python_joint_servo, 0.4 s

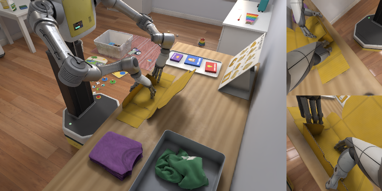R joints 64 39 -95 109 36 -59 78, 555 -38 788, -20 -8 -98, 89 39 -21, 104, tips 8 -20 128, 26 112 133, 6 115 131, -11 115 131. L joints 34 40 -41 104 64 -86 -40, 563 216 798, 0 34 -94, 2 94 34, 39, tips 30 -104 101, 29 -155 105, 5 -165 111, -20 -156 106. Torso joints 749. Base. Camera 1020 -849 1633, -36 64 -68, 87 49 0
right.servo_j([1.112, 0.674, -1.659, 1.901, 0.622, -1.038, 1.366])
right.gripper.move(0.104)
right.move_thumb(0.008, -0.020, 0.128)
right.move_index(0.026, 0.112, 0.133)
right.move_middle(0.006, 0.115, 0.131)
right.move_ring(-0.011, 0.115, 0.131)
left.servo_j([0.590, 0.699, -0.720, 1.809, 1.121, -1.509, -0.695])
left.gripper.move(0.039)
left.move_thumb(0.030, -0.104, 0.101)
left.move_index(0.029, -0.155, 0.105)
left.move_middle(0.005, -0.165, 0.111)
left.move_ring(-0.020, -0.156, 0.106)
torso.move(0.749)
base.move(0.000, 0.000, 0.000)

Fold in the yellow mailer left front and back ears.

right.servo_j([1.127, 0.653, -1.672, 1.862, 0.707, -1.038, 1.332])
right.move_thumb(0.008, -0.019, 0.128)
right.move_index(0.025, 0.119, 0.131)
right.move_middle(0.006, 0.119, 0.132)
left.servo_j([0.634, 0.615, -0.766, 1.784, 1.093, -1.532, -0.703])
left.move_thumb(0.030, -0.105, 0.101)
left.move_middle(0.005, -0.166, 0.110)
torso.move(0.747)
